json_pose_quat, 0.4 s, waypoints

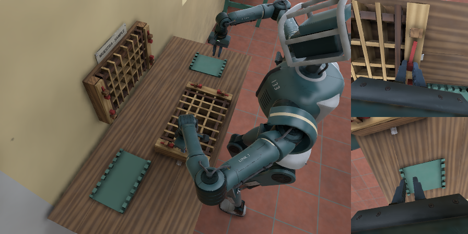R 421 -341 173, 0 0 -100, 100 1 0, 19. L 383 248 88, 0 0 -100, 14 99 0, 15. Base. Camera 235 740 1039, 22 -54 -81, -92 -38 1
{"right": {"position": [0.421, -0.341, 0.173], "rotation": [0.001, -0.705, -0.709, 0.000], "gripper": 0.019}, "left": {"position": [0.383, 0.248, 0.088], "rotation": [0.000, 0.071, 0.998, 0.001], "gripper": 0.015}, "base": [0.000, 0.000, 0.000]}

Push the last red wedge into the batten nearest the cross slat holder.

{"right": {"position": [0.420, -0.341, 0.173]}, "left": {"position": [0.378, 0.249, 0.086], "gripper": 0.000}}
